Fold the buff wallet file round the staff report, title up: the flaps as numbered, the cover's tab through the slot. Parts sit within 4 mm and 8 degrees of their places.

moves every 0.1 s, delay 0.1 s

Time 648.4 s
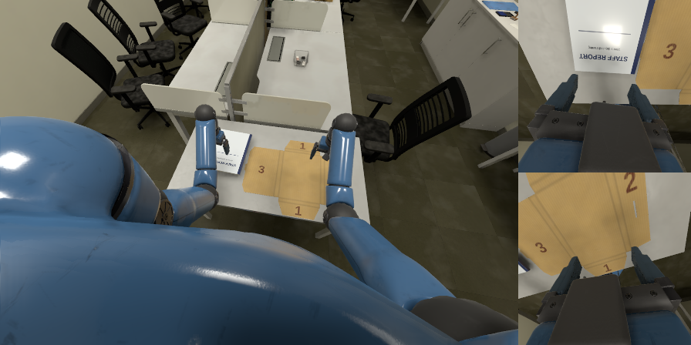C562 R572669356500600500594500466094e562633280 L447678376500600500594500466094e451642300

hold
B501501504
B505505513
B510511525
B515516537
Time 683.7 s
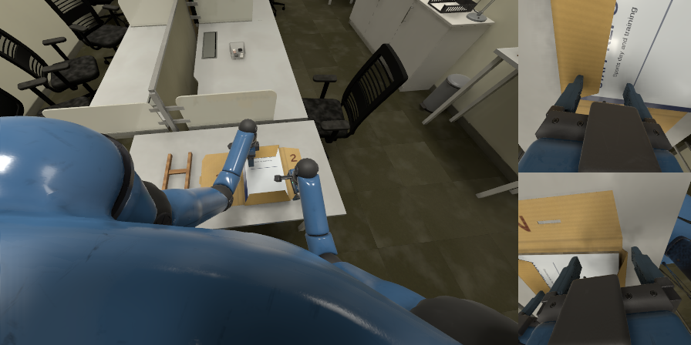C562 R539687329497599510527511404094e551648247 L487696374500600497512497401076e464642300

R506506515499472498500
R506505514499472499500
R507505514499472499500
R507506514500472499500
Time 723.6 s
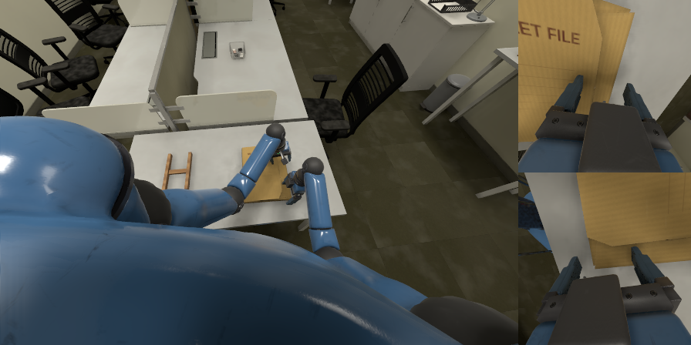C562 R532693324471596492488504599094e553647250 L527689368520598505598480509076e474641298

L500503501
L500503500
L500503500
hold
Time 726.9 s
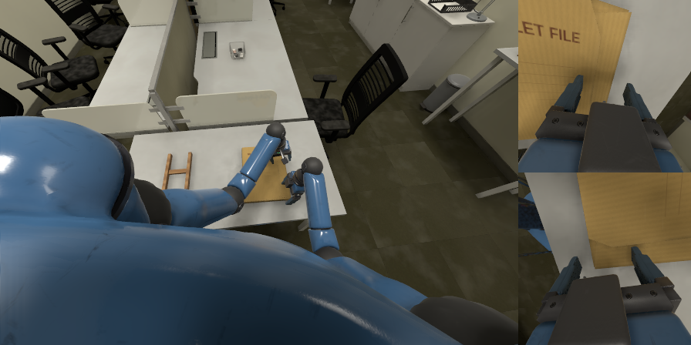C562 R531693324471596492488504599094e553647250 L527688368520598505598480509076e474641298

R500497498
R500496499
hold
hold
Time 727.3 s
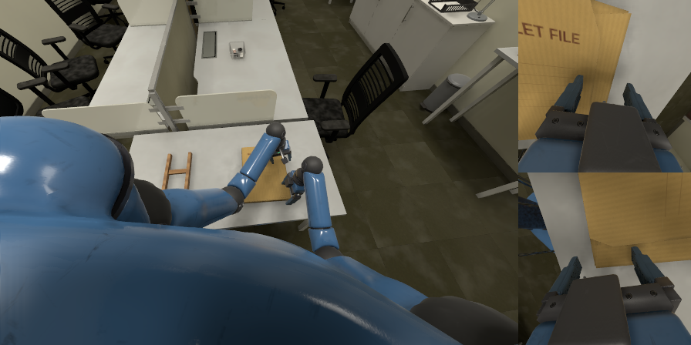C562 R531692324472595491488506599094e553647250 L527688368520598505598480509076e474641298

hold
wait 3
R500500499
R500499498
hold
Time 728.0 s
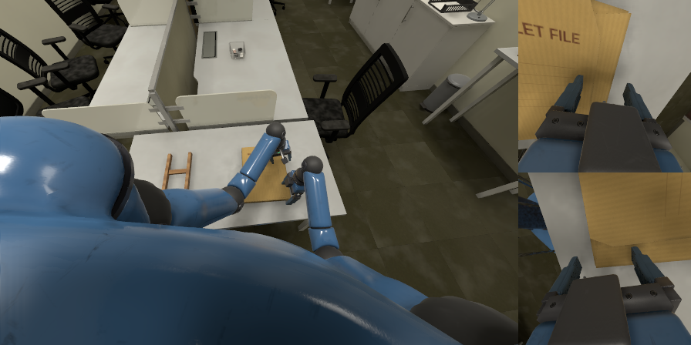C562 R531692323472595491488506599094e553647250 L527688368520598505598480509076e474641298

hold
hold
R501491501501500500500 L499491500501500499500
R502481502503500499500 L498480502503500499500
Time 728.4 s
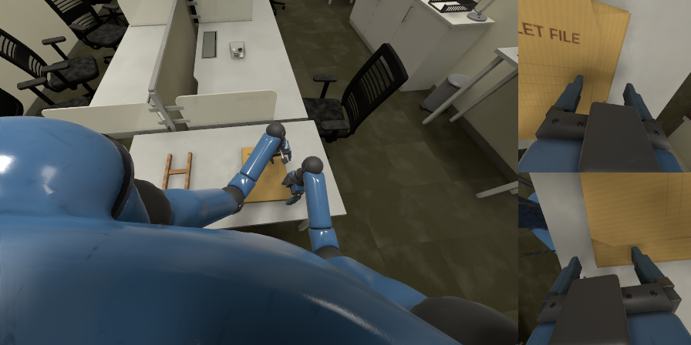C562 R531691323472595491488506599094e553647250 L527688368520598505597479509076e474641297

R505472505508500497500 L496471505508500497500
R507468508513500495500 L494467507513500495500
R508465510515500494500 L492465508515500495500
R508465510515500494500 L493464509515500495500
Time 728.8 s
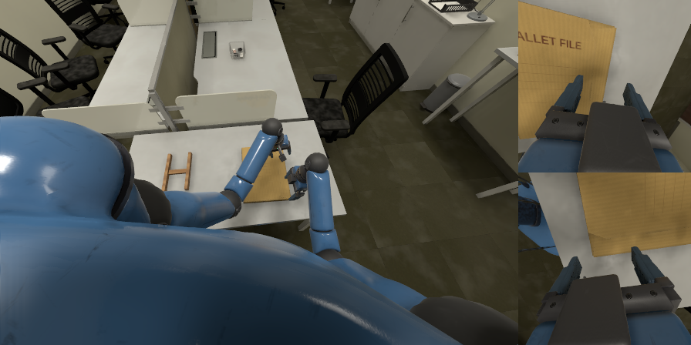C562 R534676327478597508488489599094e553648248 L524673371526594522596472504076e470643293

R508471509512500495500 L494470508513500495500
R506479507509500497500 L495478506510500496500
R503488504506500498500 L498488503
L500496501
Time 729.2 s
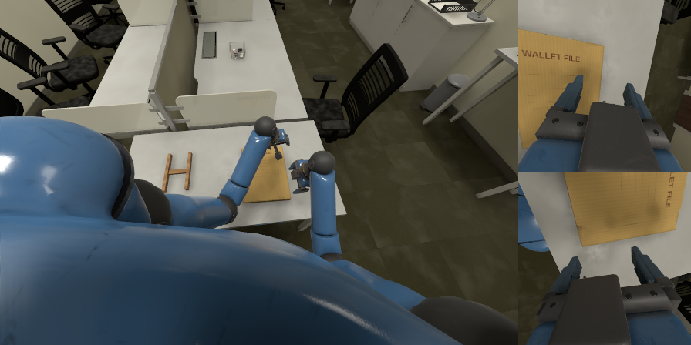C562 R536667330483596522487476596094e553648247 L522663373531588535594467500076e468645290

R500500500
hold
hold
hold
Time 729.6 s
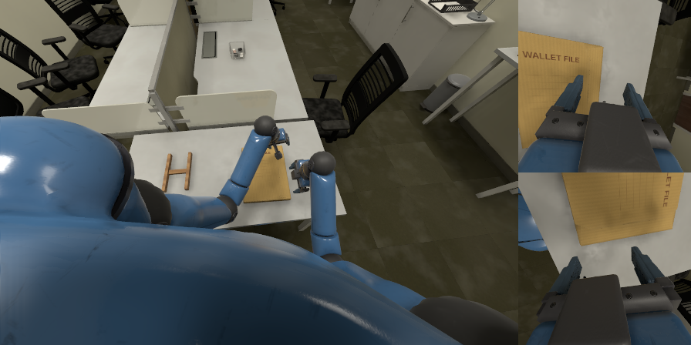C562 R537667330484596522487475596094e552648246 L522662374531588535594467500076e468645290

hold
L500500499
hold
hold
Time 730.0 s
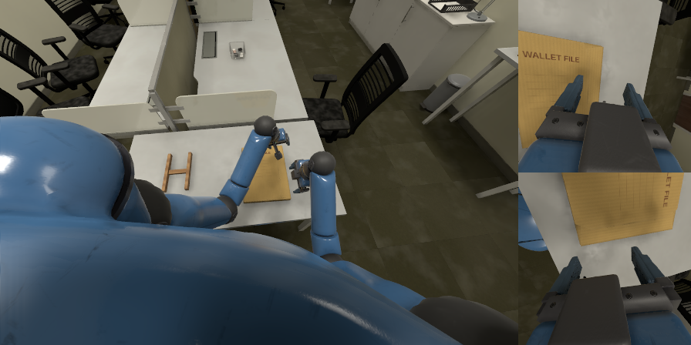C562 R537667330484596522487475596094e552648246 L522662373531588535594467500076e468645290

hold
hold
hold
hold
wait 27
done
